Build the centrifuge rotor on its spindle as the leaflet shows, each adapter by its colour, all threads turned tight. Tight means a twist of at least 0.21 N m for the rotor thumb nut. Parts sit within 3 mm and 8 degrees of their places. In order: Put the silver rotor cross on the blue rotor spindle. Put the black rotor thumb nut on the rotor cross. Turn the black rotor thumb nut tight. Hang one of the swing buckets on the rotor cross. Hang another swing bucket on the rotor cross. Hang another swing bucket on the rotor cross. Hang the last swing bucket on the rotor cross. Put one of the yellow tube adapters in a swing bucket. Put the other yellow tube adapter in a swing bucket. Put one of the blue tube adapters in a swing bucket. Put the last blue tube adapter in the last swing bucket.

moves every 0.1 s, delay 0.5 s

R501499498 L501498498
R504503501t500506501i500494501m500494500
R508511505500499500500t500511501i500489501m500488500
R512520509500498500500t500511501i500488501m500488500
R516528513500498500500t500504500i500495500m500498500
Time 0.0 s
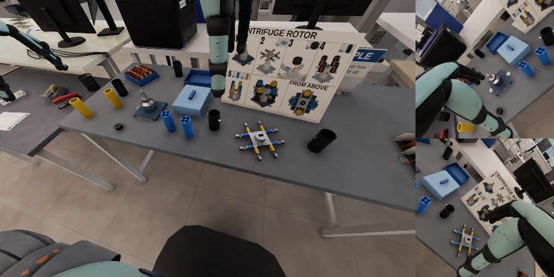C553 R504517294500600500526500596081t513490603i518589604m503590605e571479256 L420528312500600500473500404080t513510603i518411604m503410605e368532258

R519533517500498500500t500511501i500494501m500498500
R521536518500498500500t500502500i500499500m500497500
R522537518501497500500t500504500i500497500
R522538518501497500500t500499499i500501499m500499500
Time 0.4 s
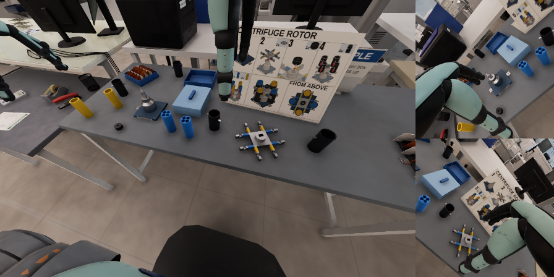C553 R507524297500600500525500597066t513500605i518578606m503579605e574482258 L421528311500600500473500404080t513510603i518411604m503410605e368532258

R521538517500497500500t501515499i500492500m500495500
R521538518500497500500t500500499i500499500m500498500
R522538518500498500500t500511500i500492500m500494500
R521538518500498501500t499493500i500503500m500501500
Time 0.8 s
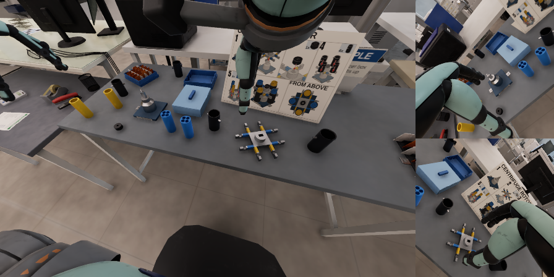C553 R515539305500600500521500598059t513504605i518575606m503577605e583491264 L421528311500600500473500404080t513510603i518411604m503410605e368532258

R521538518501497501500m500501500
R521538518501497500500m500502500
R521538517500497500500
R521538517500498500500e514530505
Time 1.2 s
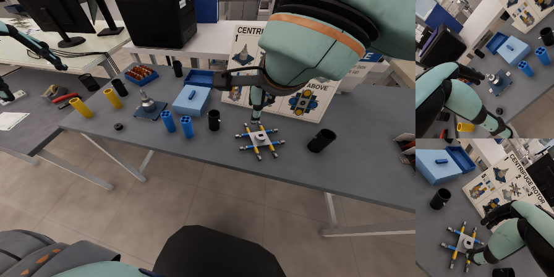C553 R525557314500600500517500598050t513510604i518571606m503574605e591502268 L420528311500600500473500404080t513510603i518411604m503410605e368532258

R520537516501498500500
R517533514501498500500
R513526511
R509520507501499500500
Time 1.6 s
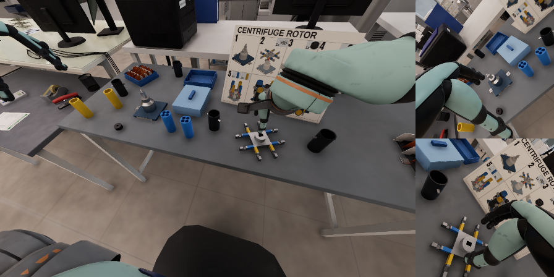C553 R535577323500600499512501599056t512505604i518574606m503574605e598514270 L420528311500600500473500404080t513510603i518411604m503410605e367532258

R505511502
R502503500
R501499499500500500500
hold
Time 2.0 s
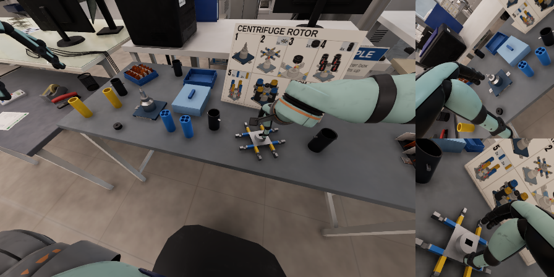C554 R541589328500600500510500599057t512505604i518574606m503574605e602524271 L420527311500600500473500404080t513510603i518411604m503410605e367532258

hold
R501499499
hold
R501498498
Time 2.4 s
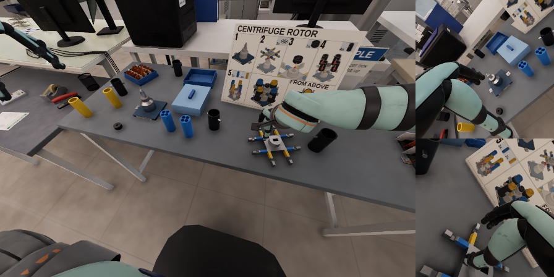C554 R542592330500600500509500600057t512505604i518574606m503574605e603526272 L420527311500600500473500404080t513510603i518411604m503410605e367532258

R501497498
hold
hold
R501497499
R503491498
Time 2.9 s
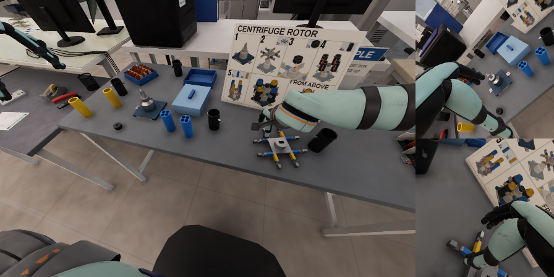C554 R542592329500600500509500600057t512505604i518574606m503574605e603526272 L420527311500600500473500404080t513510603i518411604m503410605e367532258

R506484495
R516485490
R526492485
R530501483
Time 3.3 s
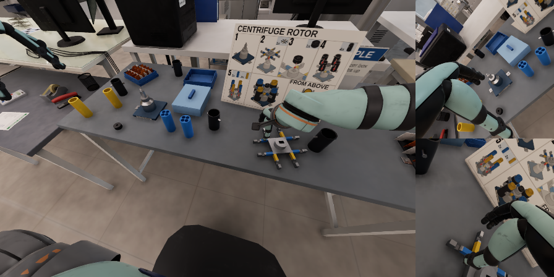C554 R542592329500600500509500600057t512505604i518574606m503574605e603526271 L420527311500600500473500404080t513510603i518411604m503410605e367532258

R528508484
R519511489
R510511493
R504507497
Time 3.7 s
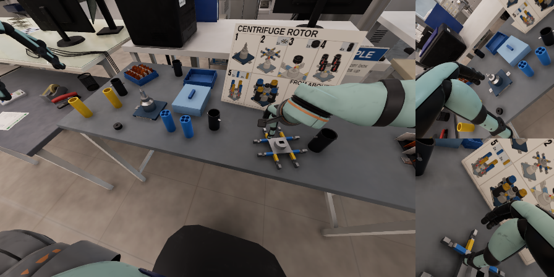C554 R547587327500600500509500600057t512505604i518574606m503574605e609523265 L420528311500600500473500404080t513510603i518411604m503410605e368532258

hold
hold
hold
hold
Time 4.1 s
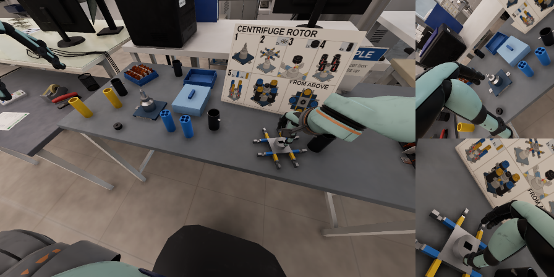C553 R557591321500600500509500600057t512505604i518574606m503574605e615525258 L420527311500600500473500404080t513510603i518411604m503410605e367532258

R500506498
R500514498t501503500i500499500m500497500
R500517499t501509500i500494500m500492500
R500515499t500513500i500490500m500488500
R501508499t500512500i500490500m500488500
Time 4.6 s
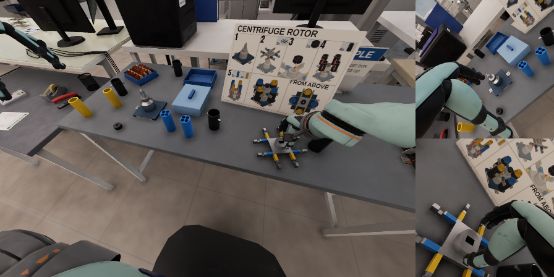C554 R557593321500600500509500600057t512505604i518574606m503574605e615526258 L420527311500600500473500404080t513510603i518411604m503410605e367532258

Rt500509500i500489500m500493500
Rt500498500i500494500m500495500
Rt500504499i500496499m500498499
Rt501515497i499489497m500494498
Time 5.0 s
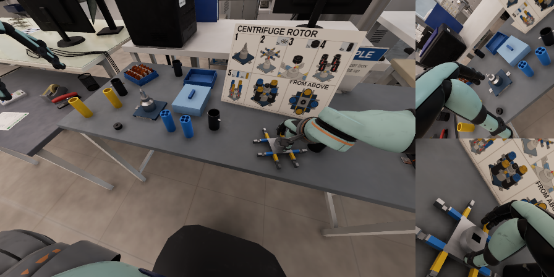C554 R557600321500600500509500600044t513511605i518569606m503568605e615530260 L420527311500600500473500404080t513510603i518411604m503410605e367532258

R500499498t502527492i499484495m500492497
Rt503529491i499482495m500491497
Rt503529491i500481495m500490497
Rm501490497
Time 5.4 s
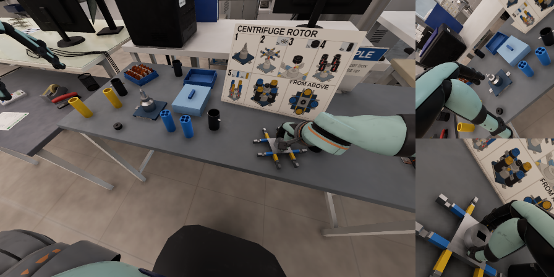C554 R557600321500600500509500600035t513514605i518562606m503561606e615530260 L420527311500600500473500404080t513510603i518411604m503410605e367532258

hold
R500498499
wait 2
R500488499
R500476498500502500500
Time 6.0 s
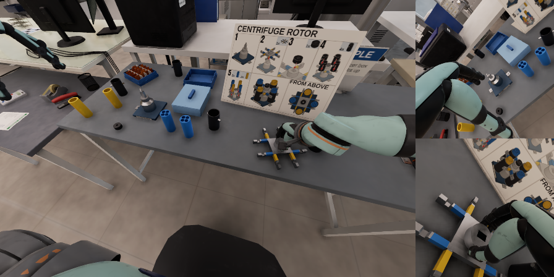C554 R557601321500600500509500600032t512516604i518562605m503561605e615530260 L420527311500600500473500404080t513510603i518411604m503410605e367532258

R501465497500506500500
R501457495500510500500
R502455493500516500500
R503458492500521500500
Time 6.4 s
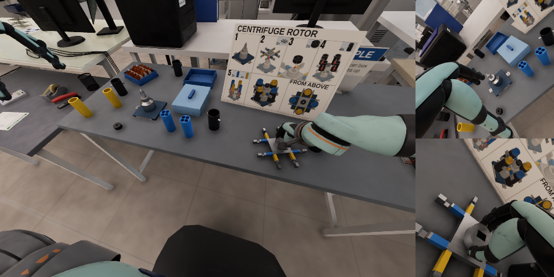C554 R557599321500600500509500600032t512516604i519562605m504561605e615529260 L420527311500600500473500404080t513510603i518411604m503410605e367532258

R504464492500523500500
R504470492500523500500
R504475492500523499500
R503478491500523499500
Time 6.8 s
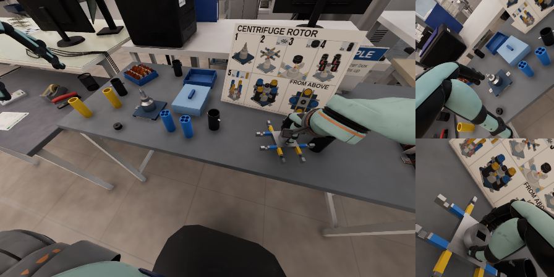C554 R558585319500600500521500598032t512516604i519562605m504561605e613519257 L420527311500600500473500404080t513510603i518411604m503410605e367532258

R503481492500521500500
R503484493500519500500
R503487494500515499500t504528491
R502491495500510499500
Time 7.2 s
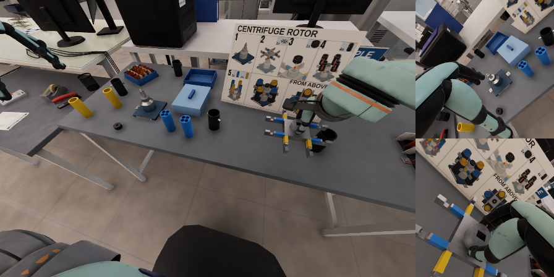C554 R559571316499600500553500585032t512516604i519562605m504561605e609510257 L420527311500600500473500404080t513510603i518411604m503410605e367532258

R501495497500505500500
hold
hold
hold
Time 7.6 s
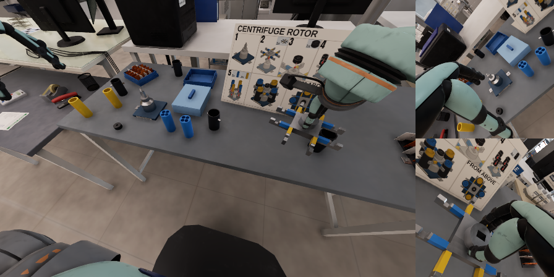C554 R561563313500600500578500563032t512516604i519562605m504561605e604505258 L420527311500600500473500404080t513510603i518411604m503410605e367532258

hold
B501502502
B505508508
B510517516
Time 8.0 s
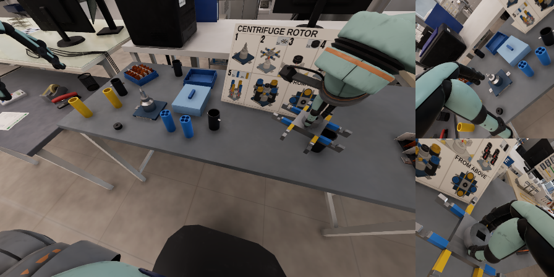C554 R561563313500600500580500560032t513516604i519562605m504560605e604504259 L420527311500600500473500404080t513510603i518411604m503410605e367532258

B515527525
B519535533
B523542539
B527548544
B529552549
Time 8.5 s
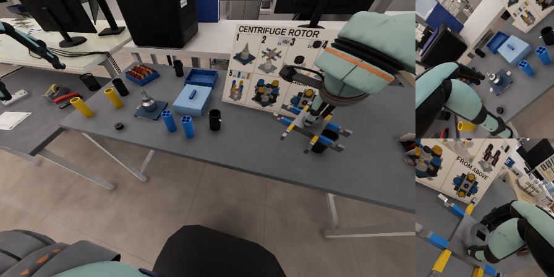C553 R561563313500600501580500560032t513516604i519562605m504560605e601504262 L420527311500600500473500404080t513510603i518411604m503410605e365532260

B530556553
B530558554
B531558554
B530556552
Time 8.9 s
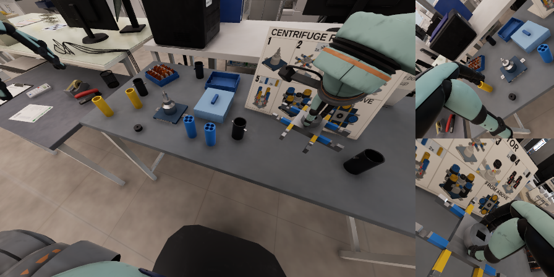C554 R561563313500600500580500560032t513516604i519562605m504560605e600504263 L420527311500600500473500404080t513510603i518411604m503410605e364532258

B528553549
B526548545
B523542540
B520535534
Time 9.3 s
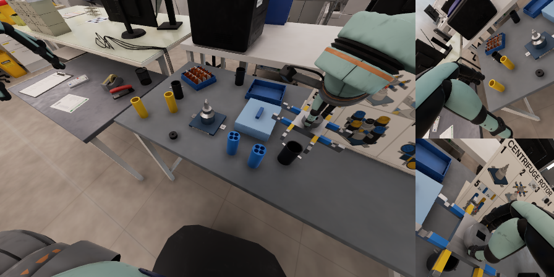C554 R561563313500600500580500560032t513516604i519562605m504560605e600504263 L420527311500600500473500404080t513510603i518411604m503410605e363532258

B516527526
B511519517
L503497497 B505510509
hold
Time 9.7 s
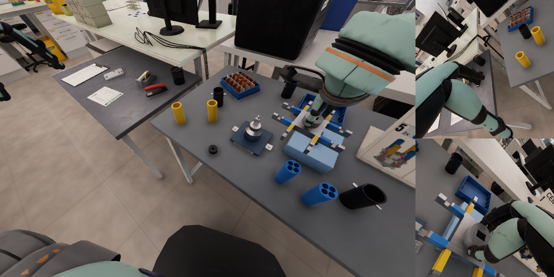C554 R561563312500600500580500560032t513516604i519562605m504560605e605504257 L420528310500600500473500404080t513510603i518411604m503410605e368532257

Ri498480494
hold
hold
hold
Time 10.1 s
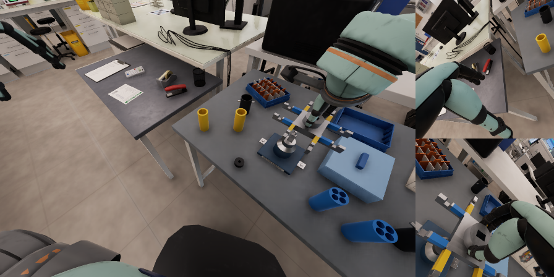C554 R561563312500600500580500560032t513516604i519562605m504560605e605504257 L421528310500600499473500404080t513510603i518411604m503410605e369532257

hold
hold
hold
hold
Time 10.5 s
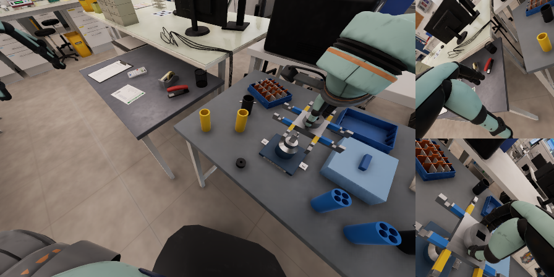C553 R561563313500600500580500560032t513516604i518562605m504560605e603504259 L420527311500600500473500404080t513510603i518411604m503410605e367532259

R500499499
R499503501
R498508501
R498510500
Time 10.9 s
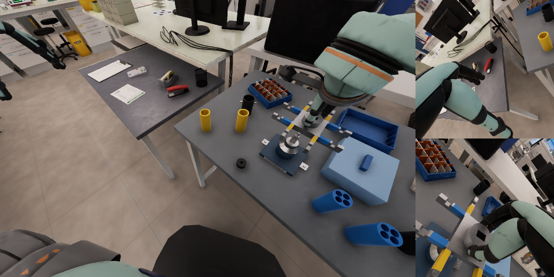C554 R561563313500600500580500560032t514516604i518562605m504560605e604504258 L420528311500600500473500404080t513510603i518411604m503410605e368532258

R500509499
hold
R500499498
hold
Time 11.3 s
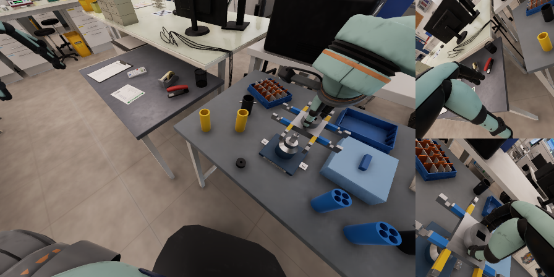C554 R560564313500600500580500560032t514516604i518562605m504560605e603505260 L420528311500600500473500404080t513510603i518411604m503410605e367532258

hold
R500502500500500501500
R500507501499499501500
R501509500
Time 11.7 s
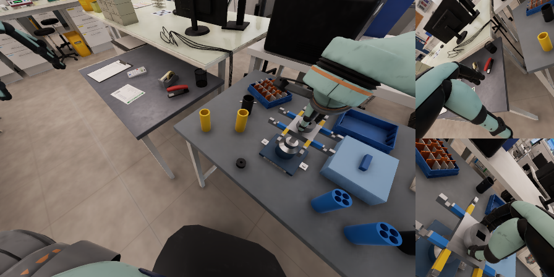C554 R560568313500600500580500560032t514516604i518562605m504560605e603507261 L420527311500600500473500404080t513510603i518411604m503410605e367532258

R501509499
R500509499
R500509499
R501511498
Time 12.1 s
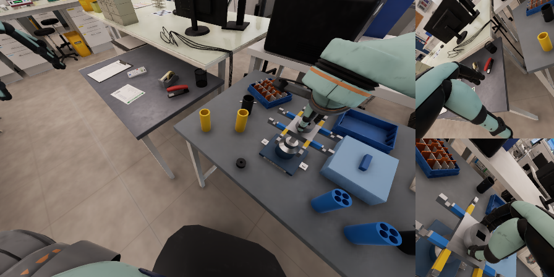C554 R560570314499600500580501560032t514516604i518562605m504560605e603508262 L420528311500600500473500404080t513510603i518411604m503410605e367532258

R501513498
R501512499
R500508499
R500503498
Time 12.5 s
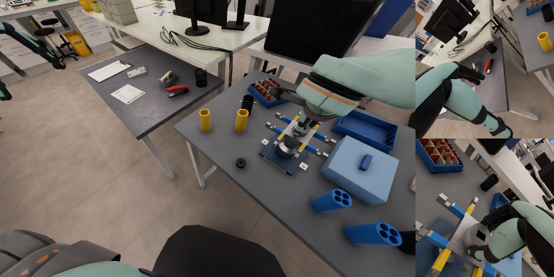C554 R560575314499600499580501560032t514516604i518562605m504560605e603511264 L420527311500600500473500404080t513510603i518411604m503410605e367532258

hold
hold
R501499499t500515497i499490498m500495499
R501498499t501500500i500499500m500499500
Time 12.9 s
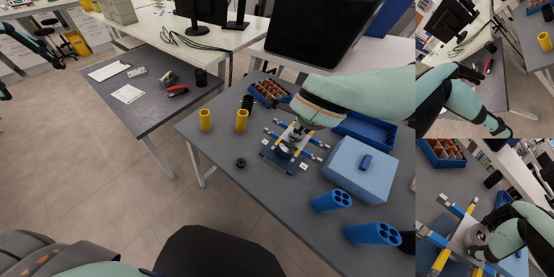C554 R560581314499600499580501560032t514516604i518562605m504560605e603514266 L420527311500600500473500404080t513510603i518411604m503410605e367532258

Rt500499500i500501500m500501500
Rt500499500i500502500m500502500
Rt500499500i500502500m500503500
Rt500498500i500503500m500503500
Rt500492500i500508500m500508500
Rt499492500i500508500m500509500
Rt499494500i500505500
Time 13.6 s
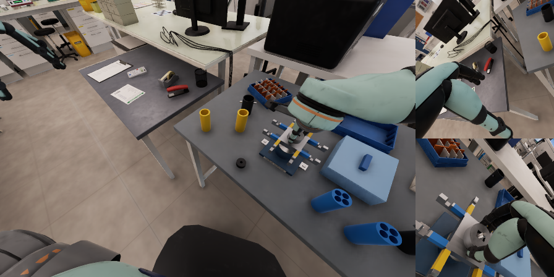C554 R560582314499600499580501560037t514513605i518564606m503562605e603514266 L420528311500600500473500404080t513510603i518411604m503410605e367532258

Rt499498500
R500493499
R499484498
R492478496500499500500
R481476494500497500500m500499500
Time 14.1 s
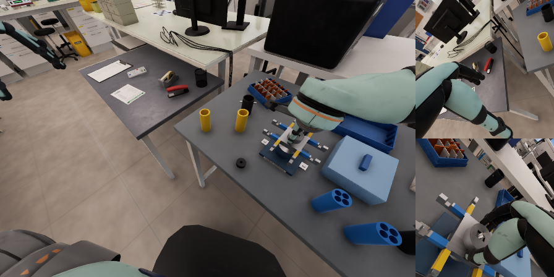C554 R560582314499600499580501560051t513507605i518571606m503570605e603514266 L420528311500600500473500404080t513510603i518411604m503410605e367532258

R470485492500496500500t500501500
R461500490500495500500t500509500i499495500m500497500
R458512490500494500500t500502500i500498500m500498500
R460519490500494500500t500508500i500495500m500497500
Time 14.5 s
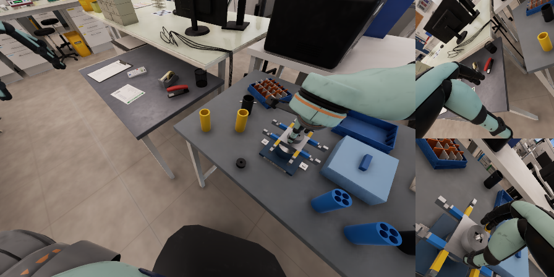C554 R558576314499600499579501561053t513506605i518572606m503572605e602511265 L420527311500600500473500404080t513510603i518411604m503410605e367532258

R462523489501495500500t500498500i500501500m500499500e470518526
R464526489501495501500i500501500e469520524
R470528491500496501500m500501500e472518519
R477528493500497500500e476519516
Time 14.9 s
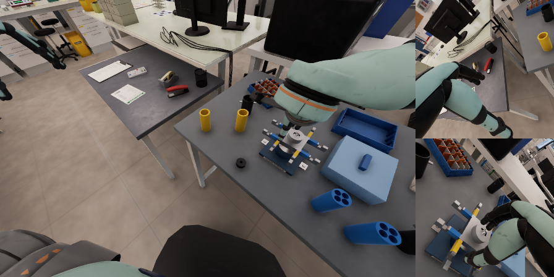C554 R542575310500600499574500567046t513511605i518569606m503570605e592508272 L420528311500600500473500404080t513510603i518411604m503410605e368532258

R485524495500498500500e484519512
R493519497500499501500
R498512498
hold
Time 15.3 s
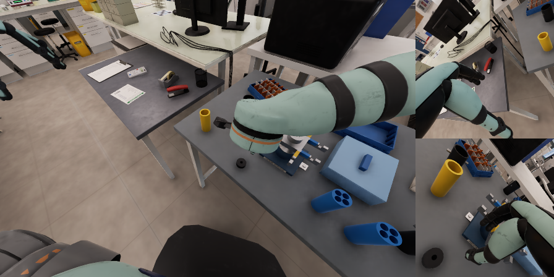C553 R526588307500600500569500572047t513510605i518570606m503569605e578516282 L420528311500600500473500404080t513510603i518411604m503410605e368532258

hold
hold
R501500499
R500507499
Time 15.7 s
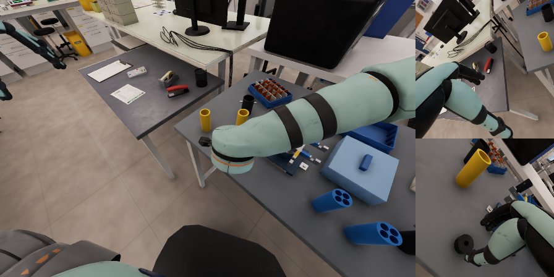C554 R522596305500600500568500573048t513509605i518570606m503570605e573522286 L420528311500600500473500404080t513510603i518411604m503410605e368532258

R500514499t500502500i500498500m500497500
R500516499t500508500i500492500m500491500e494507503
R500514499t500511500i500489500m500488500e493503502
R501508499t500511500i500488500m500488500
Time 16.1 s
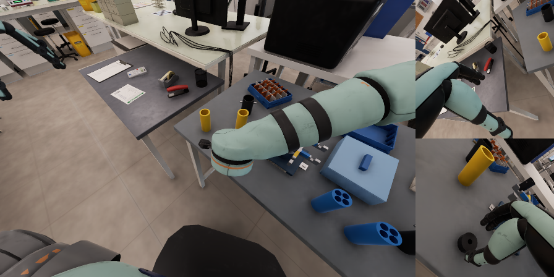C554 R521597305500600500568500573048t513509605i518570606m503570605e573522286 L420527311500600500473500404080t513510603i518411604m503410605e368532258

Rt500510500i500494500m500494500
Rt500505500i500495500m500496500
Rt501513496i499491497m500496498
Rt502526491i499482494m501491496
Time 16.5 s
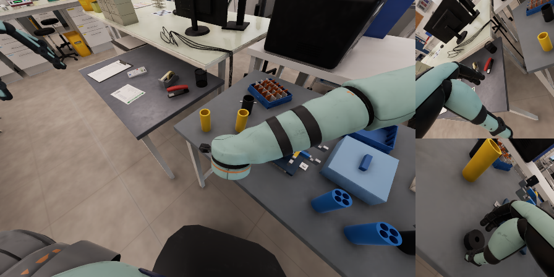C553 R521603306500600500568500573040t513512605i518566606m503565605e570526287 L420528311500600500473500404080t513510603i518411604m503410605e368532258

Rt503532486i499478491m501489495
hold
Rt504533485i499478491m500488495
R500497498t504532486
